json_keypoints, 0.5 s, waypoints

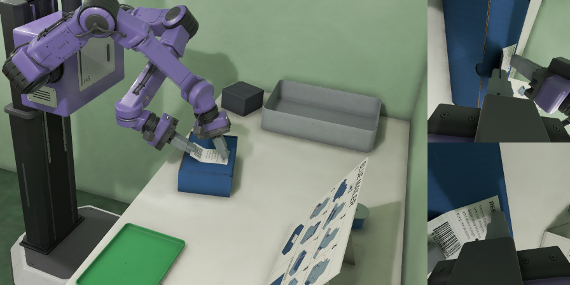R 586 -40 847, 41 12 -90, 87 25 43, 0. L 490 -68 850, 85 25 -47, 45 13 88, 0. Base. Camera 1028 -1306 1670, -30 81 -51, 92 39 7
{"right": {"points": [536.1, -54.1, 955.2, 576.9, -42.2, 842.5, 594.3, -37.2, 851.1]}, "left": {"points": [388.3, -97.9, 906.2, 494.6, -66.7, 859.1, 485.5, -69.3, 841.2]}, "base": [0.0, 0.0, 0.000]}

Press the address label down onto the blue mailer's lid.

{"right": {"points": [536.9, -54.2, 948.5, 577.1, -42.3, 835.6, 594.5, -37.3, 844.1]}, "left": {"points": [387.8, -97.9, 913.6, 500.3, -65.0, 878.4, 478.5, -71.3, 835.8]}}
